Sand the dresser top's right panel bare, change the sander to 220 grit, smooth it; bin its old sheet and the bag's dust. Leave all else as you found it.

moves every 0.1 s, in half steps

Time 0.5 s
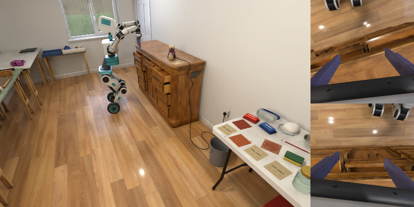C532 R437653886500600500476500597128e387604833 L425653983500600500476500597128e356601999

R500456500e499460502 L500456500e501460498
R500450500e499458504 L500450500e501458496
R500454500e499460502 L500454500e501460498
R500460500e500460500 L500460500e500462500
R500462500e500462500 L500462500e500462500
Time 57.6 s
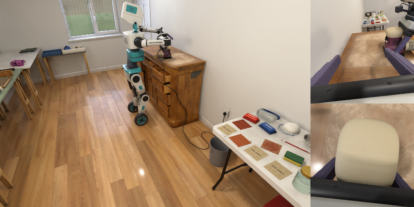C532 R532680851534593514539500408098e530617768 L544641919551531420415501447128e437608962

R475538531
R473538530
R473538532
R473538532
R471538532
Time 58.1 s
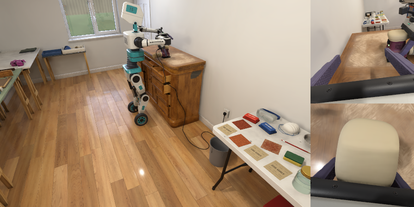C532 R526680860534593515539500408098e531617779 L544641919551531420415501447128e437608962

R473538530
R477538523
R484538514
R490536508
R490536506
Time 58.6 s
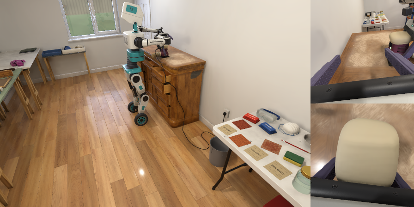C532 R524680864534593515539500408098e531617786 L544641919551531420415501447128e437608962

R490536506
R493536502
hold
hold
R496536499
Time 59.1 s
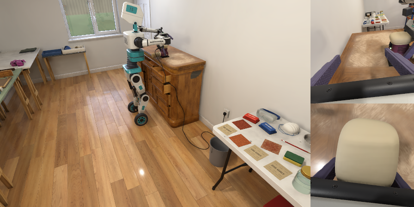C532 R523680865534593515539500408098e530617786 L544641919551531420415501447128e437608962

R501536498
R509536498
R522536504
R533536507
R540538506
